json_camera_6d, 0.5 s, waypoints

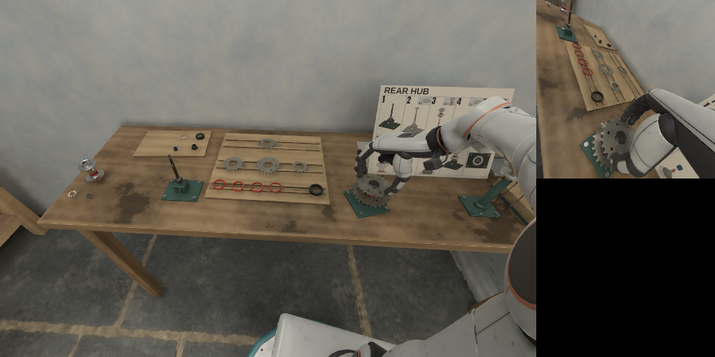R 318 5 686, -1 69 73, -55 -61 57, 74, tips 21 20 176, 34 114 178, 9 117 178, -15 61 80, -31 60 72. Base. Camera 604, 0 -69 -72
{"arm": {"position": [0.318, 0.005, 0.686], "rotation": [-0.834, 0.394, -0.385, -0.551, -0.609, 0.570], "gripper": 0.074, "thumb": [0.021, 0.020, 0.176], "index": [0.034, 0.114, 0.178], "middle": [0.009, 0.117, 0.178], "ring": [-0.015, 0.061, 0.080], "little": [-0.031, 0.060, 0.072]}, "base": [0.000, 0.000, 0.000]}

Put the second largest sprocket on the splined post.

{"arm": {"position": [0.318, 0.014, 0.696], "rotation": [-0.835, 0.394, -0.385, -0.551, -0.610, 0.570], "gripper": 0.059, "thumb": [0.023, 0.040, 0.173], "index": [0.033, 0.106, 0.177], "middle": [0.009, 0.106, 0.176], "ring": [-0.014, 0.061, 0.080], "little": [-0.030, 0.059, 0.073]}, "base": [0.000, 0.000, 0.000]}
